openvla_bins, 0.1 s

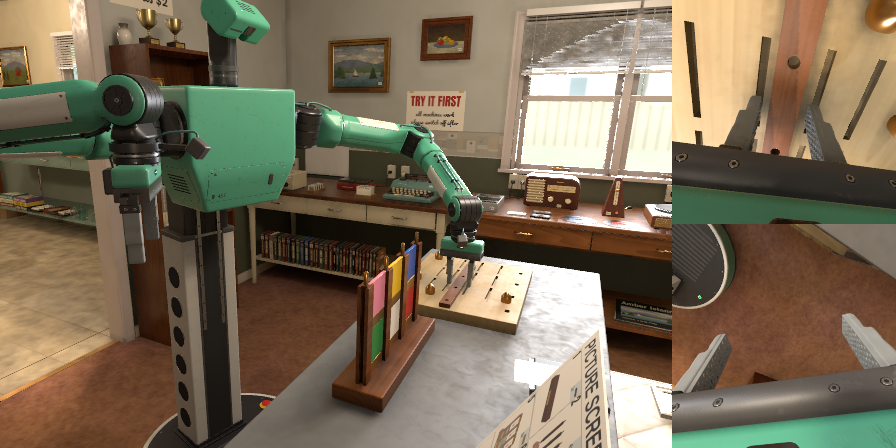R -290 28 702, -1 97 25, 20 25 -95, 110. L 350 161 1312, -1 97 25, -89 -12 44, 44. Base. Camera 527, 1 -97 -25

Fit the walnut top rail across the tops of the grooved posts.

128 128 128 128 128 128 255 128 128 128 128 128 128 9 128 128 128
